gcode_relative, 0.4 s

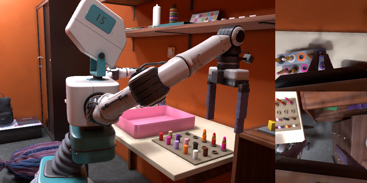R 389 -470 246, 0 0 -100, 0 -100 0, 128. L 638 551 76, 39 18 -90, 42 -91 0, 18. Base. Camera -87 -1075 463, 30 94 -17, 95 -30 2

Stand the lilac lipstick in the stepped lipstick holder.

T2 G91 G1 X-0.5 Y0.1 Z-0.3 A0.0 B-0.1 C0.0 S35.1
